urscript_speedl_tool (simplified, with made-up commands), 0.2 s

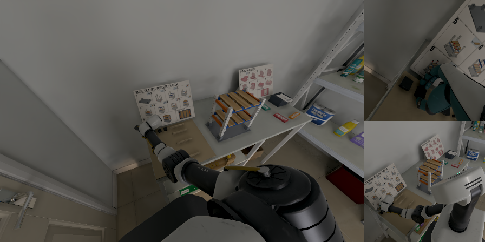R -206 686 568, 1 100 0, -38 0 92, 28, tips 15 25 124, 23 69 125, 6 68 125, -10 40 66, -21 39 59. Base. Camera 712, 0 71 70, 100 0 0

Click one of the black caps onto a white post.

speedl(in_tool([-0.001, 0.003, 0.006, 0.00, 0.00, 0.00]), a=5)
rq_move(199)
set_thumb([0.000, 0.013, 0.000])
set_index([0.000, -0.015, 0.000])
set_middle([0.000, -0.019, 0.000])
set_ring([0.000, 0.000, 0.000])
set_little([0.000, 0.000, 0.000])
set_base([0.000, 0.000, 0.00])
